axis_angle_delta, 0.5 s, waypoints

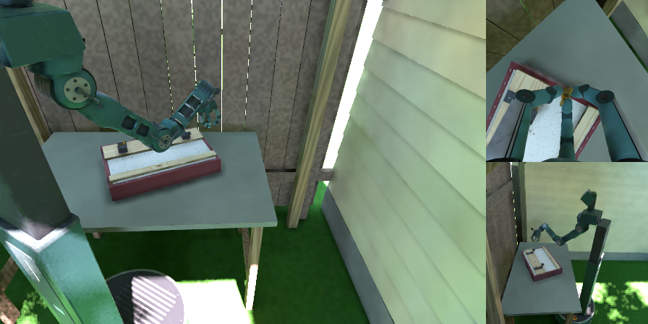R 659 -36 182, 31 -3 -95, -58 -80 -17, 13, tips 0 -17 152, 12 7 151, -12 7 151. Base. Camera -319 -678 819, 73 35 -59, 46 -89 5

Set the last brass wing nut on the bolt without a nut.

position: -1.9 11.5 -2.4; rotation: -0.13 0.40 0.91 29.1; gripper: 0.0; thumb: 0.0 0.6 -0.2; index: -0.4 -0.5 -0.3; middle: 0.3 -0.5 -0.2
base: 0.0 0.0 0.0
